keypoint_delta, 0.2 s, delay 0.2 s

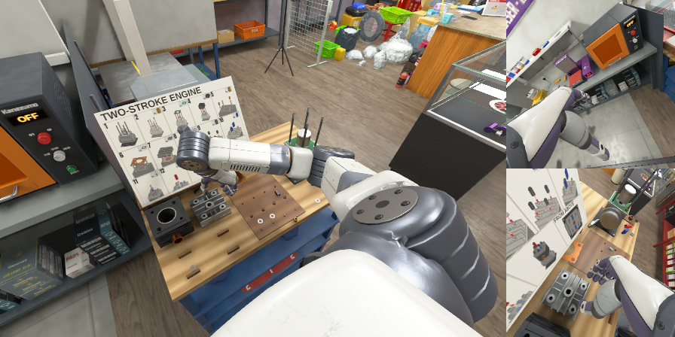R -118 554 434, -32 95 -3, 80 28 53, 46, tips 15 16 124, 21 77 125, 4 77 125, -12 78 122, -27 80 109. L -575 170 -157, 0 100 0, 70 0 -72, 96, tips 15 12 123, 21 -106 124, 4 -106 125, -13 -107 122, -28 -104 102. Base. Head -44 47. Camera 685, 0 73 68, 100 0 0

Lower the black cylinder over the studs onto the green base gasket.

R410510483498490464503503466t500500500m500501500r499500500l500501500 L500500500501500500501499500 B500500500
